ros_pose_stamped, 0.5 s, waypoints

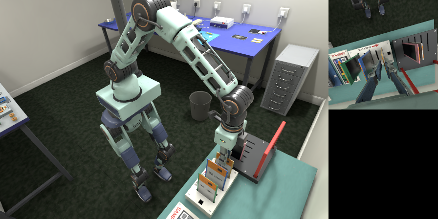R 576 28 123, 0 0 -100, -5 100 0, 14. Base. Camera 733 -361 746, -57 47 -67, 71 70 -10
pose: {position: {x: 0.5758, y: 0.0283, z: 0.1228}, orientation: {x: -0.025, y: 1.000, z: 0.000, w: 0.000}}
gripper: {position: 0.0140}
base: {forward: 0.0000, left: 0.0000, turn_left: 0.000}

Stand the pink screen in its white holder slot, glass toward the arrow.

pose: {position: {x: 0.5752, y: 0.0393, z: 0.1674}, orientation: {x: -0.190, y: 0.982, z: 0.000, w: 0.000}}
